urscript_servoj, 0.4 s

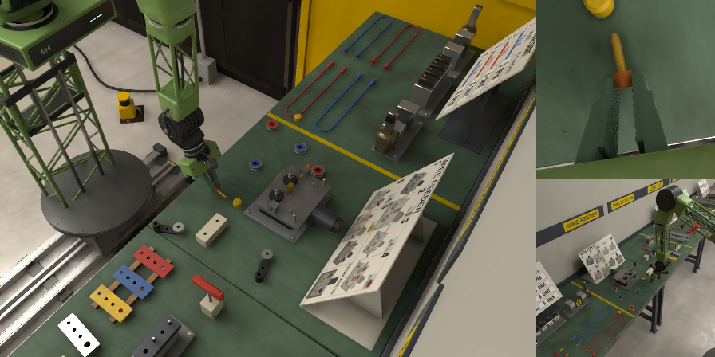R joints 7 60 124 -1 -27 -1, 781 -89 15, 38 -4 -92, -10 -100 0, 14. Torso joints 870. Base. Camera 1310 -700 1040, -32 55 -77, 86 51 1
servoj([0.1253, 1.0543, 2.1644, -0.0180, -0.4702, -0.0092])
rq_move(220)
set_torso([0.870])
set_base([0.000, 0.000, 0.0000])

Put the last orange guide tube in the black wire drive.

servoj([0.1483, 1.0031, 2.1441, -0.1193, -0.4216, -0.1351])
rq_move(255)
